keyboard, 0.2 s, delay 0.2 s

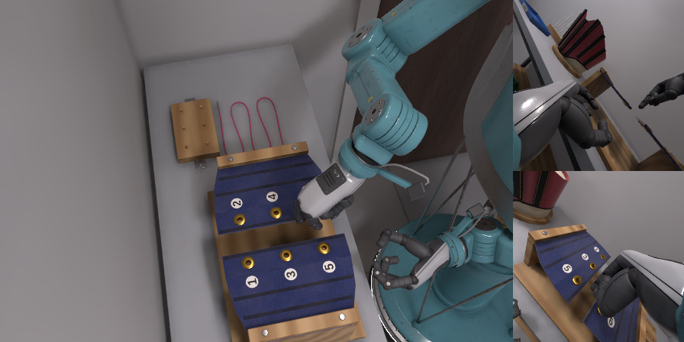R 82 764 364, 0 100 0, -92 0 -39, 0, tips 21 44 80, 17 49 125, 6 44 75. L 181 852 347, -94 -10 31, 31 0 95, 15, tips 18 -26 107, 17 -68 107, 6 -43 75. Base. Camera 1674, -2 85 52, 100 3 0

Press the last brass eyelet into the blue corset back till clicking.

R> a2 f6 w13
